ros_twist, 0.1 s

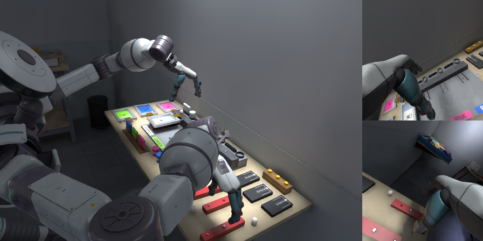R 641 -488 991, 0 0 -100, -2 -100 0, 105, tips 22 -5 153, 30 120 155, 6 121 154. L 784 -3 1169, 0 0 -100, -100 0 0, 119, tips 22 14 152, 30 -130 154, 6 -130 154. Base. Camera 189 -933 1616, 47 75 -46, 86 -51 4

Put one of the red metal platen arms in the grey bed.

right_twist: {linear: {x: 0.002, y: 0.000, z: -0.171}, angular: {x: 0.00, y: 0.00, z: 0.00}}
right_gripper: {position: 0.087}
right_thumb: {thumb_x: 0.001, thumb_y: 0.031, thumb_z: 0.003}
right_index: {index_x: 0.000, index_y: -0.034, index_z: 0.000}
right_middle: {middle_x: 0.000, middle_y: -0.033, middle_z: 0.000}
left_twist: {linear: {x: 0.000, y: 0.000, z: 0.000}, angular: {x: 0.00, y: 0.00, z: 0.00}}
left_gripper: {position: 0.119}
left_thumb: {thumb_x: 0.000, thumb_y: 0.000, thumb_z: 0.000}
left_index: {index_x: 0.000, index_y: 0.000, index_z: 0.000}
left_middle: {middle_x: 0.000, middle_y: 0.000, middle_z: 0.000}
cmd_vel: {linear: {x: 0.000, y: 0.000}, angular: {z: 0.00}}
